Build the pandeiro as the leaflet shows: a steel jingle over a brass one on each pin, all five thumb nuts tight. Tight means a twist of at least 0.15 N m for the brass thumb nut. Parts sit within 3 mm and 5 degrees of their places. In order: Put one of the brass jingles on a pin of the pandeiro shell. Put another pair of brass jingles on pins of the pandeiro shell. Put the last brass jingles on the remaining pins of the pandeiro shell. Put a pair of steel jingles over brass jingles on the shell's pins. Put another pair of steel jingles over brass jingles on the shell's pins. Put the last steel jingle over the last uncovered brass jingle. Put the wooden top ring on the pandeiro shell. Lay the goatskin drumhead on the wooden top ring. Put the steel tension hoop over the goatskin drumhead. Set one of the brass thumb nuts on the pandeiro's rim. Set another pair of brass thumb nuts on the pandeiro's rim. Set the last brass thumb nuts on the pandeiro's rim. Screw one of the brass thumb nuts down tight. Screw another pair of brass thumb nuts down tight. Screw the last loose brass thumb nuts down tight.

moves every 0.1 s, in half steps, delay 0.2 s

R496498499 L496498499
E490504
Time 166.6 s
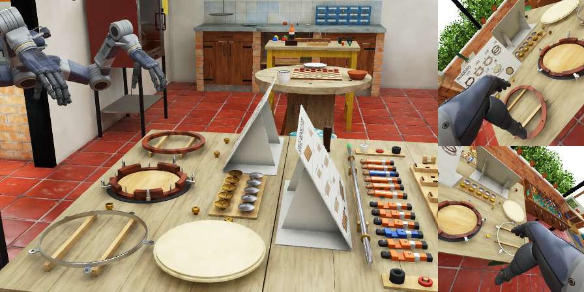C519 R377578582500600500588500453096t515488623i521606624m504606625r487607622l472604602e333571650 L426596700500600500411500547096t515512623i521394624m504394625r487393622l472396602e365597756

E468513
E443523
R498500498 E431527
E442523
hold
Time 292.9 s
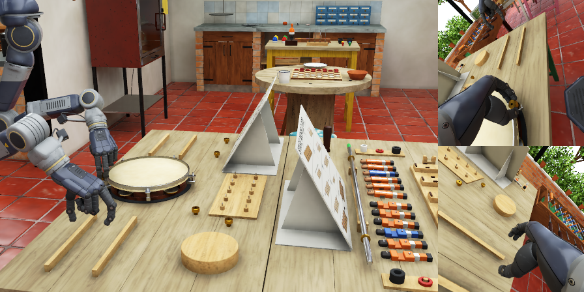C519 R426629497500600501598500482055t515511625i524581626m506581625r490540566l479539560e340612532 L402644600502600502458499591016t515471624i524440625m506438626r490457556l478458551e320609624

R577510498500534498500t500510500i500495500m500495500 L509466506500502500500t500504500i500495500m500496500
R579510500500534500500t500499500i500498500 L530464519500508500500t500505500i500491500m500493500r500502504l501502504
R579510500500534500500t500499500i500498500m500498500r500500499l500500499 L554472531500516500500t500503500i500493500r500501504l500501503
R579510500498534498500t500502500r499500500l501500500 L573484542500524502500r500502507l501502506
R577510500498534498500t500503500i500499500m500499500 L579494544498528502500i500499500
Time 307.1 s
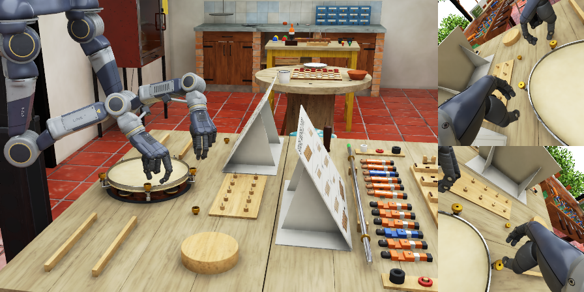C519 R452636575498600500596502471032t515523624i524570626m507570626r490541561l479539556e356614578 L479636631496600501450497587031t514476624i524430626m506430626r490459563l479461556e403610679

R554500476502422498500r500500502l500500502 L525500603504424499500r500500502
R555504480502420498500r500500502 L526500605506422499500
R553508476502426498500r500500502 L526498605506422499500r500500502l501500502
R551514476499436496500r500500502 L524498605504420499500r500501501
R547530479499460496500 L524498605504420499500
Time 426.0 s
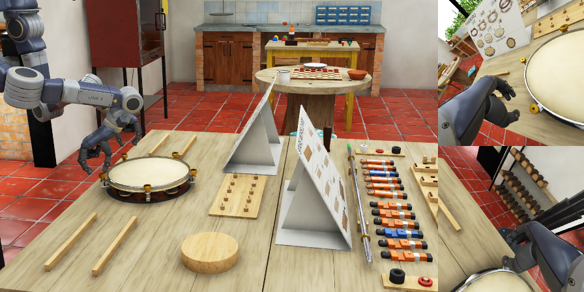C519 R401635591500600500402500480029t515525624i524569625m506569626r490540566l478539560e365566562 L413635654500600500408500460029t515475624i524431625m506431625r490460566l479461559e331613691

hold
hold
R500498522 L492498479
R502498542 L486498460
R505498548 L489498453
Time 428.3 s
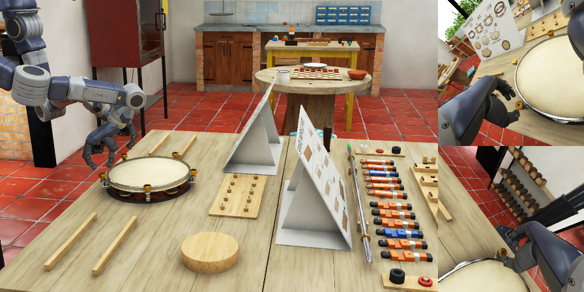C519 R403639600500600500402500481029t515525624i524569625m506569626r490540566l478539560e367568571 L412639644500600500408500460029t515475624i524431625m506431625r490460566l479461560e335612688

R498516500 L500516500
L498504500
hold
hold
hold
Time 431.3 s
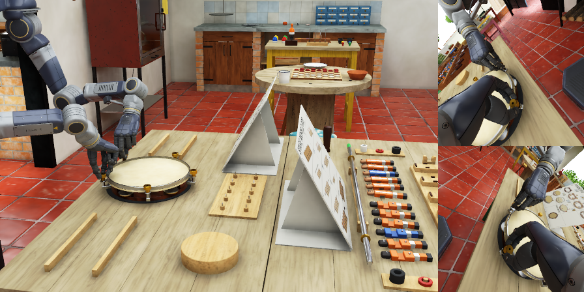C519 R403643600499600500566501575014t514532624i524562625m506562625r490542556l478542551e318597546 L412643644501600499548500588015t516468624i524438625m506439624r490458556l478458551e359603696

R498500502500604498500 L496498501500604500500
R498498500500604498500 L496498501500604500500
R498498500498606500500 L496498501502606500500
R498500500498608500500e542506541 L496498501502608500500
R498500498498610498500 L496498501502608500500
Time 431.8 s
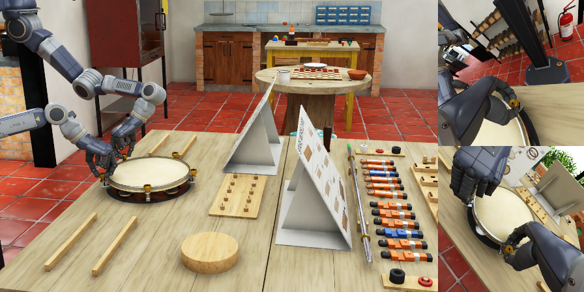C519 R402643601499600501600501499014t515532624i524562625m506561625r490543556l478542551e308611568 L412643644500600499598500519015t515468624i524438625m506439624r490458556l478458551e377586685

R500498498498600498500 L496498501502598500500e514472465
R500498500498560498500 L496498501502558500500t499485495i499507498m500505498r500499500
L496498503502520500500t499483494i499508497m500506497
Lt499486496i499506498m500505498
Lt500488497i499505499m500504499
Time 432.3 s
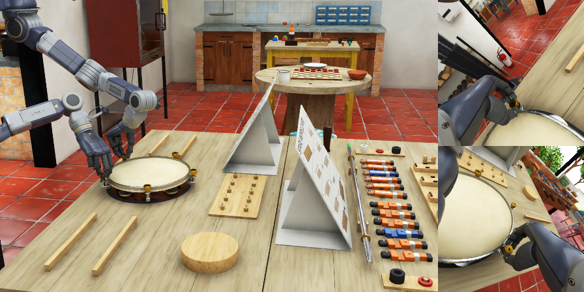C519 R403643601500600501571500430014t515532624i524562625m506561624r490543556l478542551e322608572 L412643644500600499584500446015t515469624i524438625m506439625r490458556l478458551e380581678

Rt501512496i499494498m500495498 L498498500t500491497i499503499m500503499
R500498498t500504499i500498499m500499499 Lt500497499i500501500m500501500
Rt500499500i500501500m500501500 L496498501500496500500t500501500i500499500m500499500
R500498498500490500500t500498500i500503500m500502500 L496498501500490500500t500502500i500498500m500498500
R500498498500474500500t500498500i500504500m500503500 L498498500500474500500t500502500i500497500m500497500
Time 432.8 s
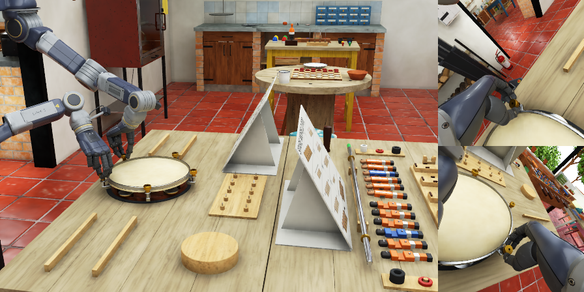C519 R403643601500600500571500430016t515531624i524562625m506561624r490543556l478542551e322608572 L412643644500600500584500446017t514470624i524438625m506438625r490457556l478458551e380580678

R498500498500440500500i500502500m500503500e451510487 L498500500500440500500
R498500500500408500500 L496500501500408500500i500499500
R498498502500394500500e437506479 L496498503500394500500i500499500m500498500r500500503l500501501
R498496502502392498500e469490453 L498498502500394498500t500501500i500498500m500498500r500501504l500502505
R498498500502394498500 L498500502500396500500m500498500r500504505l500502504
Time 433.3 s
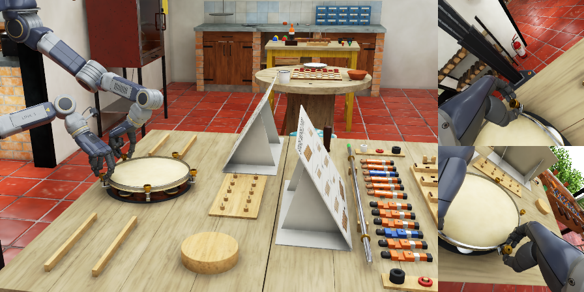C519 R403644600499600500597501474022t515528624i524565625m506565624r490543556l478542551e309611569 L412643644500600500600500496022t514472624i524435625m506435625r490457556l478458551e378585685

R498498500502396500500t500499500i500501500m500502500r500499502l500499501 L498500500500398500500r500502505l501501506e445558555
R498500500502396500500m500502501r500498506l501498506 L498498500500398500500m500499500r500500504
R498500498502396500500i500502501r500499505l500499504 L496498501500398500500r500499503l501500504
R498498498502396500500r500499503l500499503 L496500503500396500500r500500502l500500502
R498496502502394502500t500499500m500501500r500500502l500500502 L496500503500394500500i500499500r500500502
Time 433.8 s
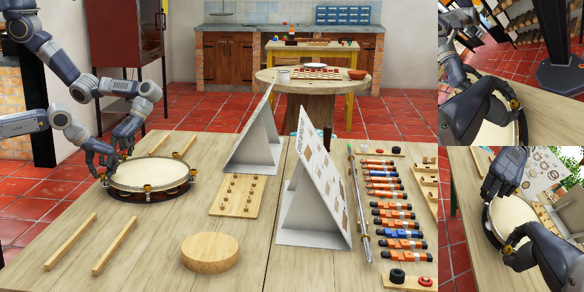C519 R403644600500600499575501566024t515527624i524566625m506566625r490541559l479540554e317598546 L412643644500600500560500580025t514473624i524433625m506433625r490459564l479461558e361601698

R499496504502392502500 L498498500500394500500
R499496504502392500500r500500502 L498498500500394500500r500500501
R500496502502392500500r500500502l500500502 L498500500500392500500
R498496502502392500500r500500502e605442552 L498500500500394500500
R498496502500398500500r500500502 L498498498500400500500
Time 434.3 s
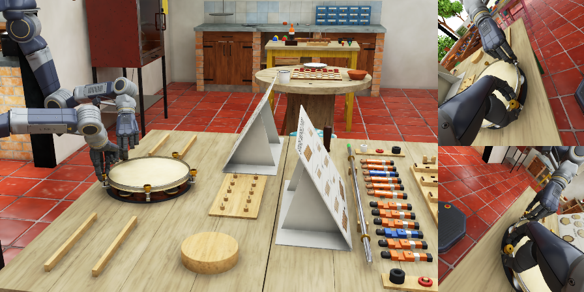C519 R403644600500600500485500599026t515527624i524567626m506567625r490541563l478540557e343584547 L412643644499600500464500593025t514473624i524433625m506433625r490459566l479461559e334613696

R500498502500404500500l501500501 L498500498502404500500
R498498502500406500500r500499501 L496500499502406500500
R498498500500406500500r500499501 L498500498502408500500e504502487
R498498500500404498500l500499501 L498500498502406500500
R498500500500400498500r500500501e536470561 L497500496502400500500
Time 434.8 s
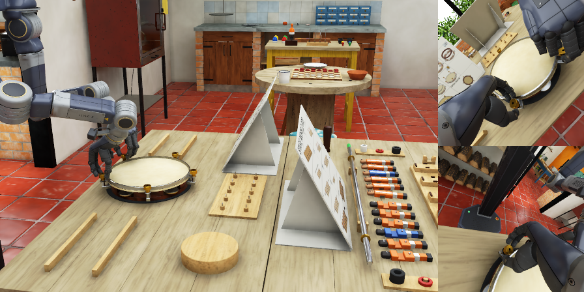C519 R403643600500600500412500547026t515527624i524567626m506567625r490541565l479540559e363573565 L412643644499600499404500527025t514473624i524432625m506433625r490459566l479461559e324614694

R498500498498412500500 L499498496502410500500
R498498500498452500500 L500498498504450499500
R498498500500486500500 L498498498
hold
R496498501 L496500499500500500500
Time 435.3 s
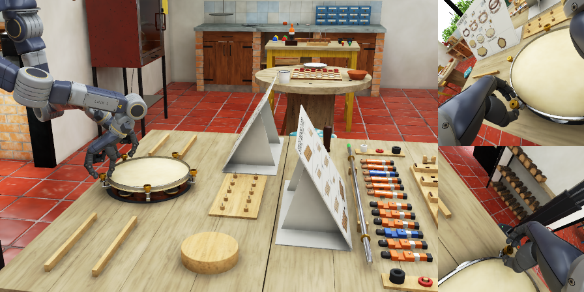C519 R403643600500600500402500481026t515527624i524567626m506567625r490540566l478539560e367568574 L412643644500600500408500461026t514473624i524432625m506433625r490459566l479461559e334613689

hold
hold
hold
Rt500501500i500497499m500498500 Lt501499500i500501500m500502500
R498500502t500510500i500494499m500490500 L498500498t501491500i500510500m500510500
Ri500495500 L498500498500502500500t501498500i500500501m500501500
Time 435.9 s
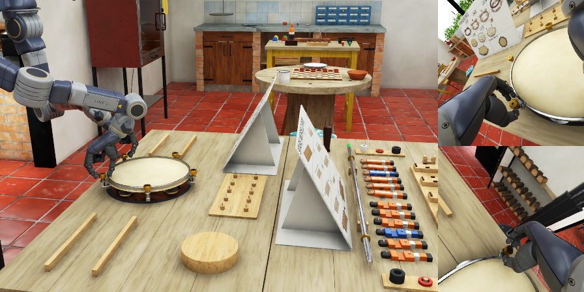C519 R403643600500600500402500481025t515527624i524567625m506567625r490540566l478539560e367568574 L412643644500600500408500461025t514473624i524433625m506433625r490459566l479461559e334613689

R496498503500502500500t500504500m500495500 Lt501492498i499503499m500503498r500500498l500500499
R498498500500510500500t500502499i499500500 L498498500500510500500t501486496i499504498m500505497r500500497l501500497
R498500500500522500500t501510497i499497499m500495497r500500498l500501498 L500498500500522500500t502482494i499508497m499508496
R498500500500554500500t502518494i499493497m500491495r500500497l501500497 L500498502500554500500m499508497r500500497
R496500501500586500500t502520493i499491497m500490495l501501497 L500498502500586500500t501484495r500500497l500500498
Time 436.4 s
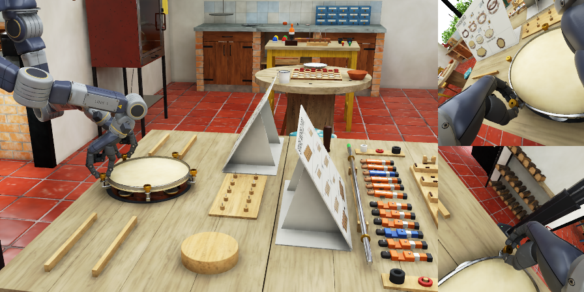C519 R403643601500600500401500489016t515531624i523563625m506562626r490540566l478539559e367569574 L411643644500600500405500469015t516468624i523438624m506437624r490459563l479461557e332613690

R496498499500596498500t502517494m499491496r500500497l501501497e470522436 L500498502498596498500t501483495m500508498l500500498
R498498498500594500500t502519494m499491497r500500497 L500498500498596498500r500500497l500499498
R496498501500594500500t502519493m499490496l500500498 L500498500500594498500t500483494l500499498
R496498501502594500500r500500497l500500498e436538430 L500498500498594498500r500499497l500499498
R498498500502596500500t502517494i499493498m500492497l500500498 L500498500498596500500
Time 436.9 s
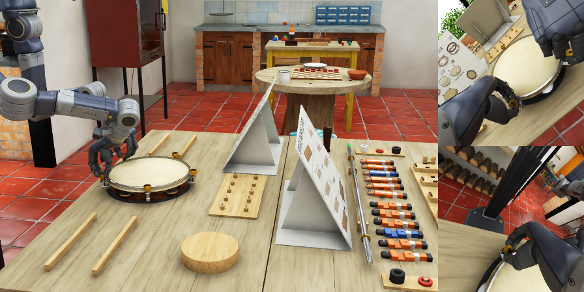C519 R403643601500600499426500567014t515532624i524562625m506561625r490540561l479540555e357576558 L411643644499600501413499550014t516468624i523438624m506438625r491460559l479460554e324614694

R498500500500600500500t502519493i499492497m500491496r500501497l500501498 L500498500498602500500t499483494r499499498l500499498e573490511
R498500500500604498500t501517495i499492498l500501498 L500498498498608498500
R496500501500606498500t501513496i499495498m500493497r500501498l500501498e400548464 L500498498498610498500
R498500500500608500500t501515495i498494498m500492497 L500498498498608500500r500499499
R498500500500606500500t502518494i498493498r499501499l500501499 L500498498498606502500
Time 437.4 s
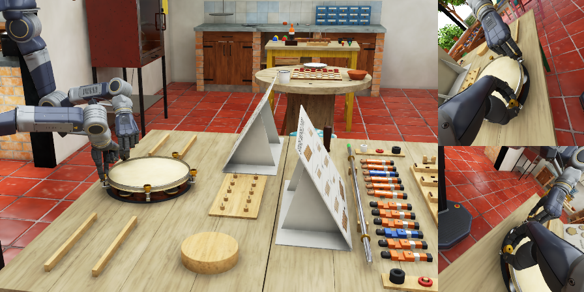C519 R403643600500600499512501599014t515532624i524562625m506561625r490541558l478541552e333588544 L411644644501600500491500600014t516468624i523439624m506439625r490459557l478459551e343610696

R498500500500602500500t502520493i498492498m500491496r499501499 L500498498500604502500
R498500502500602500500 L497498496500604500500
R498500502500602500500r500501499 L497498496498604500500
R500498502500602500500 L498498498498604502500
R500498502500604500500 L498498498500604502500
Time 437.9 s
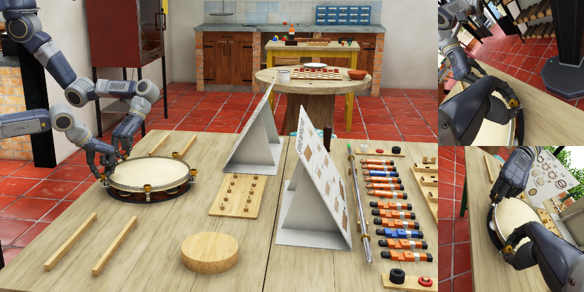C519 R403643601500600500588500547014t515532624i524562625m507561625r490542556l478542551e312603552 L412644644501600500577499564014t516468624i523439624m506439625r490458556l478459551e368596693

R500500500498606500500 L495498497500606500500
R498500500498606500500e538512550 L496498499500608500500t498483494m500507497r500499499
R498500500498608500500 L496498499500608500500
R500498500498602500500 L496496499502600502500e513470463
R498498500496564501500 L496496499502564502500
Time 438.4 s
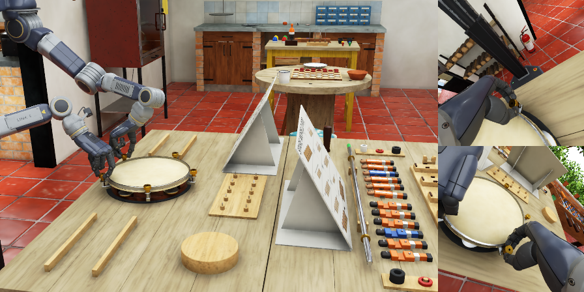C519 R403643601500600501588501452014t514532624i523561625m507560625r490543556l478542551e315610570 L412644644501600499596499471014t516468624i523438624m506438625r490457556l478459551e379583680

L496498499500524502500
R500498500498504500500
hold
hold
R498498500500500500500
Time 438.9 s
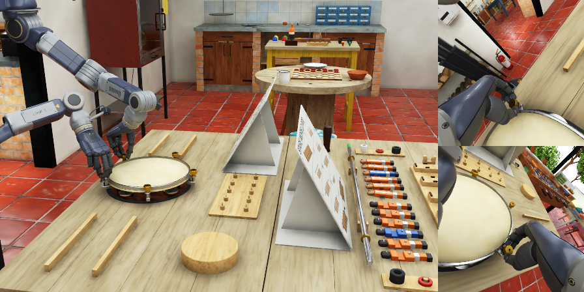C519 R403643601501600501570500429014t514532624i523561625m507561625r490543556l478542551e322609572 L412644644500600500584500446014t516468624i523438624m506438625r490457556l478459551e380581678

Lt497483494i499505499
hold
Rt505521493
Rt504518494i499494498m499492497 Lt498486495m500507497
Rt502507498i500497499m500497499 Lt499494498i500502499m500503499
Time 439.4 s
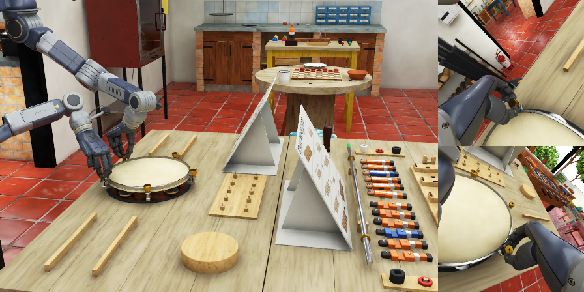C519 R403643601501600501570500429014t514532624i523561625m507561625r490543556l478542551e322609572 L412644644500600500584500446015t515467624i523438625m506438625r490457556l478459551e380581678

R500498500498498502500t499500500i500501500m500501500 L492496499t500501500i500499500m500499500
R500498498498490502500t499498500i500502500m501502500 L492496499500494500500t500502500i500498500m500498500
R500498500498480502500t500497500i500503500m500503500 L494498499500482500500t500502500i500496500m500497500
R498500500498450502500t500497500i500505500m500504500 L496498501500450500500i500497500m500497500
R496502499498416502500i500503500e434512484 L496498501500416500500i500499500
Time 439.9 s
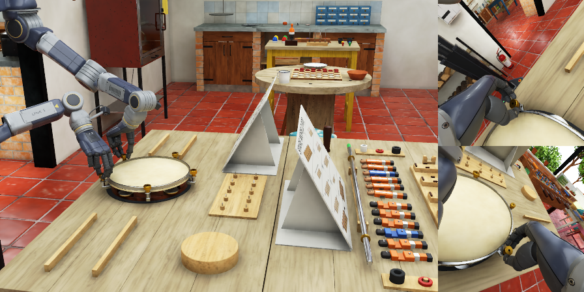C519 R403643601500600501578500438021t514528625i524564625m507563626r490543556l478542551e321609571 L411643644500600500589500455021t516471624i523435625m506435625r490457556l478459551e380581678

R496502501500396502500i500501500 L496498503502398500500i500501500e491524549
R496500503500392500500m500502500r500499502l500499501 L496498503502394500500t499501500i500501500r500500501
R498498500500394498500t501500500i500500501r500500503l501498503e490476433 L498500502500394500500
R498498500500396500500i500501501r500499503l501497504 L498500502498396500500
R496502499500396502500i500501500r500499507l501498505 L498500500500396500500
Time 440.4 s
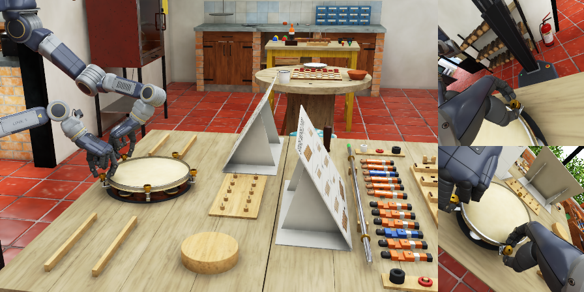C519 R403643601500600499596500527025t514526625i524566625m506567625r490542558l478541553e309609562 L411643644500600500588500547023t515473624i523435625m506434625r490457556l478459551e375590691

R496502499502396502500 L498498500500398500500r500501501l500501501
R497500496502396502500 L496498501500398500500
R498498498502394502500r500500502l500500502 L496500503500394500500t501499500
R498496502502392502500r500500502 L498500500500392500500l500500501
R499496504502392502500l500500502 L498498500500394500500
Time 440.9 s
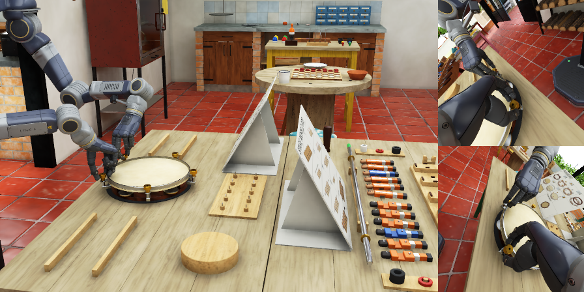C519 R403644600500600499541501591025t515526625i524567625m506567625r490541564l479539557e325593543 L411643644500600500520500598023t515473624i523435625m506434625r490458557l478459552e352606699

R500496502502392500500 L498498500500394500500
R500496502502392500500 L498500500502394500500i500499500
R498496502500396500500r500499500e598446559 L496500501502396500500t500501500m500499500r500502503l501500502
R498498502500402500500 L496500499502402498500i500498501r500503504
R498498500500406500500 L498500498502408498500r500501506l501502503
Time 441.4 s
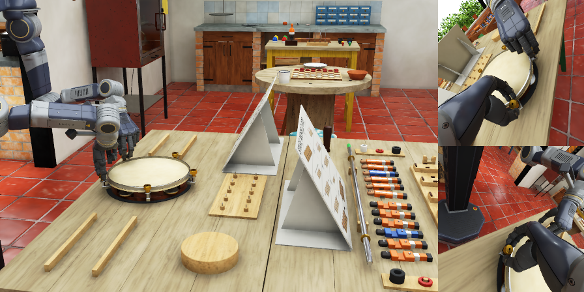C519 R403643601500600500445500584026t515526625i524567625m506567625r490541566l478539559e352579552 L411643644499600500428499570023t515472624i523435625m506434625r490459558l478459553e328614695

R498498500500406500500 L498500498502408500500l501502503
R498498500500406500500e548464572 L498500498502406500500r500499503l500502503e521498484
R498500500500400500500 L497500496502402500500r500500502l500500502
R500498500500402498500 L497500496502404500500r500500502l500500502
R498498500500438500500 L500498498502436500500
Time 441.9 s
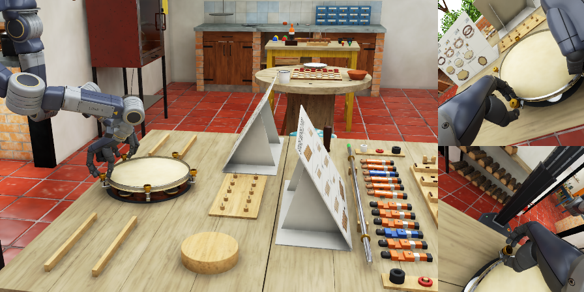C519 R403643601500600501400500499026t515526625i524567625m506567625r490540566l479539559e366570571 L411643644500600499402499479025t515473624i523433626m506433625r490460565l479461558e328614692

R496500501498478500500
hold
hold
hold
Rt500505500i500497500m500495500 Lt500497500i500505500m500504500
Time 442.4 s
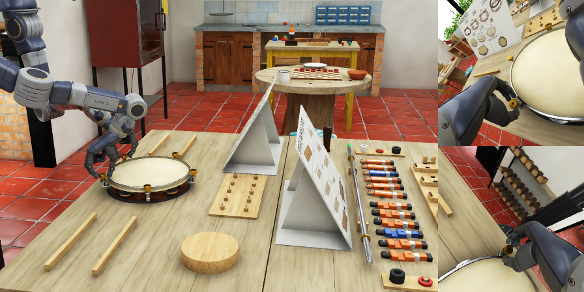C519 R403643601500600500402500481026t515526625i524567625m506567625r490540566l479539559e367569574 L411643644500600500408500461025t515473624i523433626m506433625r490460566l479461559e334613689

Rt500506500i500490500 Lt500490500m500510500
Rt500506500m500494500 Li500506500
R498498500500502500500t500506500i500495500m500499500 L498498500500502500500t500496500i500506500m500499500
R498498500500510500500t501506498i499499499m500497498 L496500499500510500500i500503499m500503498
R498498500500524500500t502513496i498496498m499494497r500501498l500501498 L498500498500522500500t501489496i499505498m500507497r500500498l500499499
R498500498500554500500t502519492i498491496m499490495r500500497l501500497 L498500500500554500500t501486495i499507497m500510496r500500497l501500497
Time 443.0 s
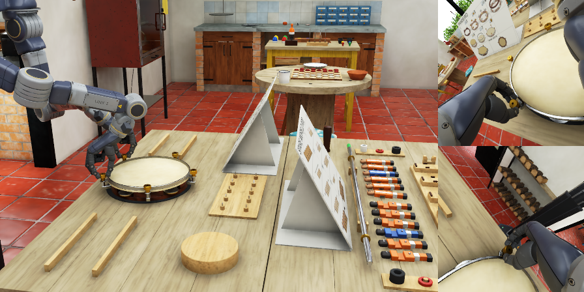C519 R403643601500600500402500482016t514531625i524561626m507563626r490540566l479539559e367569574 L411643644500600500407500462016t515469625i524438626m506437626r490460566l479461559e333613689

R496498499500584498500t502520493l501501497e481514455 L496500499500586500500l501499497
R496498501500596498500t502517494m500491497r500500497l501501498 L496498499500596498500t501485495r500500497
R496498501502596500500t502513496i498493498m500493498r500500497l501501498 L496498499500596498500t500484495i498507498m499509497r500500497l501499498
R496498501502594500500l500500498e448532430 L496498499498594500500t501482494i498508497m499510496l500500498
R496498501500592500500t502514496m500494498r500500497l500500498 L498498498498594500500t501481493m499511496r500500497l500500498
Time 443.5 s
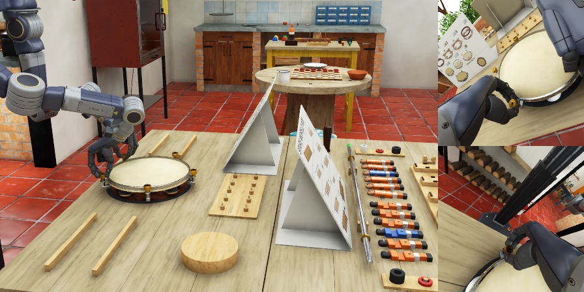C519 R403643601500600500415500553013t514533624i524561625m506561625r490540562l479540555e360574562 L411643644500600500406499534014t516468624i524439625m506438625r491460562l479460556e324614694

R498498500500596500500l500500498 L498498498498596498500l500500498
R498498500500602500500i499493498r500501497l500501498e412546441 L498498498498602498500r499500497l500499498e570490514
R498498500500606498500 L498498498500606500500
R498500500500606500500 L498498500500608500500
R498500500500606500500t502516495i498492497m500493497r499501498l500501498e405546483 L498498498498608500500t500480493m501509496r500499499l500499499
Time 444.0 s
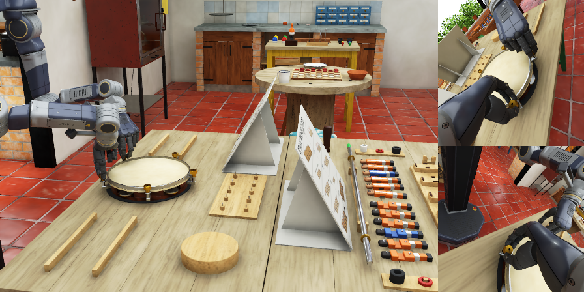C519 R403643600500600499482500598014t515532624i524561625m506561625r490541558l479541553e339586545 L411643644500600500461500592014t516468624i523440625m505439625r490460558l479460553e338612696

R498500500500604500500t502518494i498491497m500492497 L498498498498606500500
R498500500500602500500t502520493i498490497m500491497 L498498498500604500500
R498498500500602500500r500502499 L498498498500604500500r500499499
R498498502500602500500 L497498496500604500500
R500498502500604498500 L495498497500602500500
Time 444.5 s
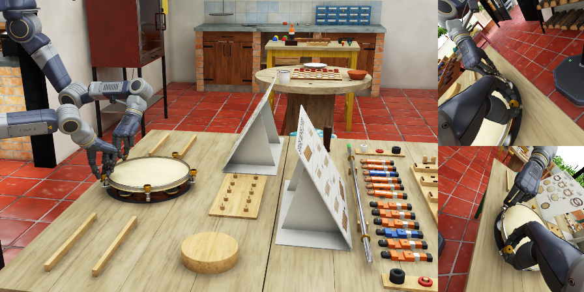C519 R403643601499600500572501570013t514532624i524561625m506561625r490542556l478542551e315599547 L411643644500600500556500583014t516468624i523440625m507439625r490459557l478459551e364600696

R500498500498604500500 L496498499500604500500t499480493r500499499
R500498500498604500500 L496498499502606500500
R498498498498606500500e538512550 L495498497502608500500
R498500498498608500500 L495498497502608500500
R498498498498602500500 L496498499502600500500e513470463
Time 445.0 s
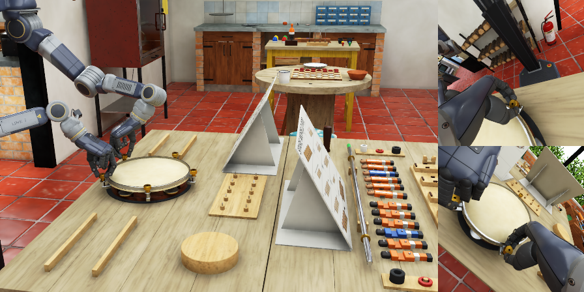C519 R403643601500600501598500481013t513532624i524559625m506561625r490543556l478542550e311610569 L412643644500600499600500501014t517468624i523440625m507439625r490458556l478459551e379584683

R498496500498564500500t505521493 L496498499502564500500
R498498500496524501500
Lt498480493i499507498m499509496r500499500
hold
Rt503516495i499494498m500494497 L496498499t498485495i499505498m499507497
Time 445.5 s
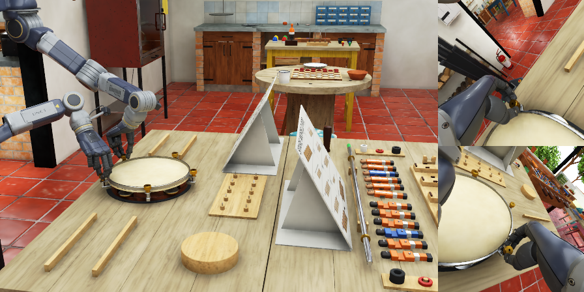C519 R403643601501600500570500429013t514532624i524559625m506561625r490543556l478542550e322609572 L412643644499600500584500446014t517468624i524440625m507439625r490458556l478459551e380581678

Rt501506498i499498499m500498499 Lt499495498i499502499m500502499r500501500
R500498500500498500500t500499500i500501500m500501500 Lt500501500i500499500m501499500
R500498500500490500500t500498500i500502500m500502500 L496498499500492498500t500502500i500498500m501498500
R498498500500476500500t500497500i500503500m500503500 L496498499500478498500t500503500i500497500m500497500
R496500501500444502500t500497500i500505500m500504500e454508484 L498498500500444500500t500504500i500496500m500496500
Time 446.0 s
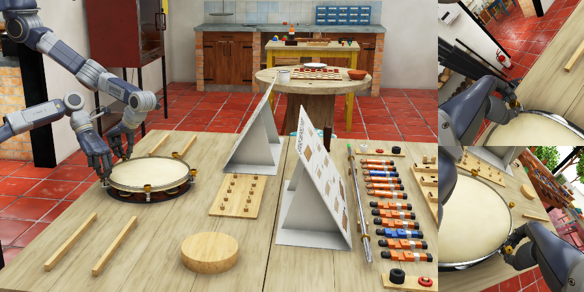C519 R403643601500600500572500430017t513529625i524560625m506562626r490543556l478542550e322609571 L411643644500600500585500447017t517470624i524439625m507438625r490458556l478459551e380581679

R496500501500412502500t501496500i500506500m500505500r500498504l500498504 L498500500502410500500t500503500
R498500500500396500500t501498500i500504500m500503500l500499503e436504473 L496500501502396500500
R498498502502392498500t501500500r500498507l501498506 L496498503500394500500t499500500i500499500m500498500r500500503l500501501
R498498500502394500500t501501500r500500504l500499503 L498498502500394500500i500499500m500499500r500501504l500502505
R496498501500396500500r500500503l500500502e530450401 L498500502500396500500t498500500r500503505
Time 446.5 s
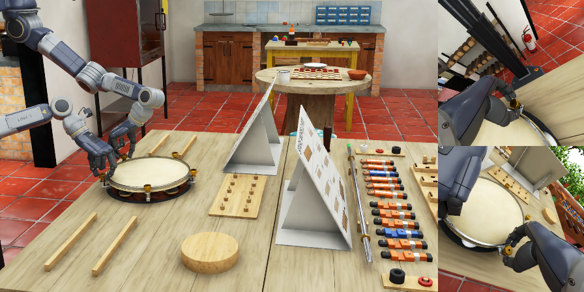C519 R403643601499600500600501492027t514525625i524567625m506567625r490541559l478541553e309609565 L411643643500600500599500513025t517474624i524434625m507434626r490458556l478459551e376588688

R496500499500396500500r500500502l500500502 L498500500500398500500i500499500r500501506l500501503
R498500498502396502500r500500502 L498498500500398500500l501500502e423558537
R498498500502396502500r500500502 L498498500500396500500r500499503
R500496500502394502500r500500502l500500502 L496500503500396500500r500500502l501500502
R498496502502392502500 L496500503500394500500l500500502
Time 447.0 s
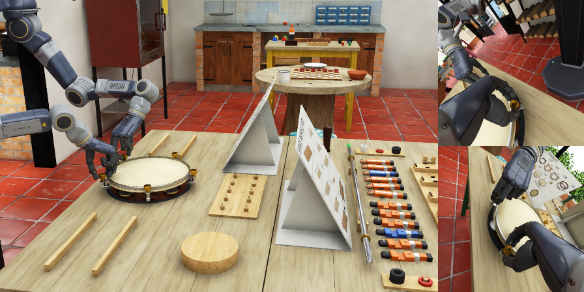C519 R403644600500600499562501578026t515526625i524567625m506567625r490541564l478540558e322593543 L411643643500600500544500590026t515474624i524433625m507433626r490460564l479461557e356604699

R499496504502392500500r500499501l501500501 L498498500500394500500
R499496504502392500500 L498498500500394500500l500500502
R500496502502392502500 L496500501500394500500
R500498502502398502500 L496500501502398500500
R498498502500404500500e580452569 L498500498502404500500
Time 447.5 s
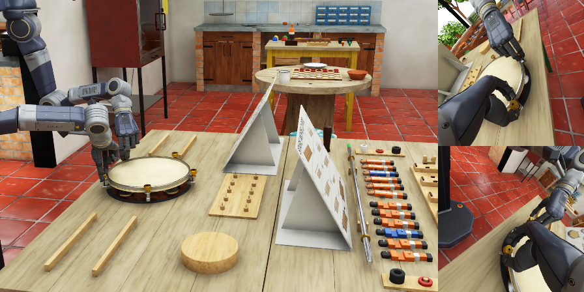C519 R403643600500600500467500595026t515526625i524567625m506567625r490540566l479540559e348581550 L411643644499600500448500586026t515474624i524433625m507433626r490460566l479461559e330613696

R498498500500406498500 L497500496502406500500
R498498500500406498500 L498500498502408500500
R498500500500404500500 L498500498502406500500e523500482
R498498500498400500500 L498500498502400500500
R498498500498408500500e523474549 L497498496502408500500
